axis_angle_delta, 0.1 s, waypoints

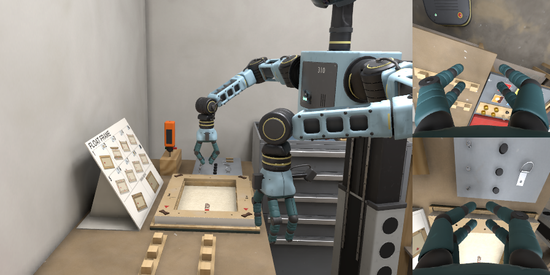R 348 -416 70, -1 0 -100, -98 20 1, 15, tips 19 -16 131, 19 16 131, -19 16 131, -19 -16 131. L 391 336 137, 0 0 -100, 0 100 0, 59, tips 18 38 131, 19 -38 131, -19 -38 131, -19 38 131. Base. Camera 716 1031 503, -24 -95 -22, -97 24 1

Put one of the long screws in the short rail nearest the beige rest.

right position: 1.8 -1.7 -1.1; rotation: -0.07 -0.38 -0.92 2.1; gripper: 1.6; thumb: 0.0 0.0 0.0; index: 0.0 0.0 0.0; middle: 0.0 0.1 0.1; ring: 0.0 0.0 0.0
left position: 0.0 0.0 0.0; rotation: -0.29 -0.31 -0.91 0.8; gripper: 6.0; index: 0.0 -0.1 0.0; middle: 0.0 0.0 0.0; ring: 0.0 0.0 0.0
base: 0.0 0.0 0.0
